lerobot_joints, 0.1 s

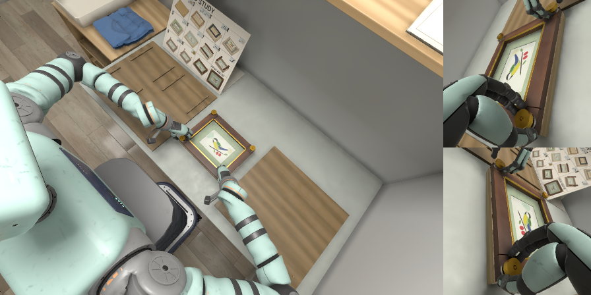R joints 38 65 -66 126 52 -52 43, 359 -157 54, 0 -2 -100, 66 75 -1, 27, tips 13 20 104, 20 60 106, 5 59 105. L joints 47 51 -73 122 47 -65 65, 369 77 56, -2 0 -100, -74 68 1, 28, tips 13 -19 104, 20 -59 105, 5 -60 106. Torso joints 300. Base. Camera 183 -228 871, 31 18 -93, 68 -73 8
{"right_j1.pos": 38.0, "right_j2.pos": 64.8, "right_j3.pos": -65.6, "right_j4.pos": 125.5, "right_j5.pos": 51.5, "right_j6.pos": -51.9, "right_j7.pos": 43.5, "right_grip.pos": 33, "right_thumb_x.pos": 12.8, "right_thumb_y.pos": 20.0, "right_thumb_z.pos": 104.3, "right_index_x.pos": 19.7, "right_index_y.pos": 59.6, "right_index_z.pos": 105.7, "right_middle_x.pos": 5.1, "right_middle_y.pos": 58.7, "right_middle_z.pos": 105.3, "left_j1.pos": 47.4, "left_j2.pos": 50.5, "left_j3.pos": -72.6, "left_j4.pos": 122.3, "left_j5.pos": 47.1, "left_j6.pos": -65.4, "left_j7.pos": 65.4, "left_grip.pos": 34, "left_thumb_x.pos": 12.7, "left_thumb_y.pos": -19.1, "left_thumb_z.pos": 104.5, "left_index_x.pos": 20.2, "left_index_y.pos": -59.1, "left_index_z.pos": 104.8, "left_middle_x.pos": 5.2, "left_middle_y.pos": -59.9, "left_middle_z.pos": 105.6, "t1.pos": 299.8, "forward.pos": 0.0, "left.pos": 0.0, "turn_left.pos": 0.0}

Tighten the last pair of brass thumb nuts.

{"right_j1.pos": 51.6, "right_j2.pos": 67.5, "right_j3.pos": -78.0, "right_j4.pos": 117.8, "right_j5.pos": 80.9, "right_j6.pos": -36.7, "right_j7.pos": -2.2, "right_grip.pos": 33, "right_thumb_x.pos": 12.9, "right_thumb_y.pos": 20.4, "right_thumb_z.pos": 104.3, "right_index_x.pos": 19.7, "right_index_y.pos": 59.5, "right_index_z.pos": 105.7, "right_middle_x.pos": 5.1, "right_middle_y.pos": 58.0, "right_middle_z.pos": 105.3, "left_j1.pos": 40.0, "left_j2.pos": 42.3, "left_j3.pos": -67.1, "left_j4.pos": 124.4, "left_j5.pos": 42.5, "left_j6.pos": -92.6, "left_j7.pos": 95.0, "left_grip.pos": 34, "left_thumb_x.pos": 12.8, "left_thumb_y.pos": -19.2, "left_thumb_z.pos": 104.2, "left_index_x.pos": 20.2, "left_index_y.pos": -58.3, "left_index_z.pos": 104.8, "left_middle_x.pos": 5.1, "left_middle_y.pos": -59.7, "left_middle_z.pos": 105.5, "t1.pos": 299.8, "forward.pos": 0.0, "left.pos": -0.1, "turn_left.pos": 0.0}
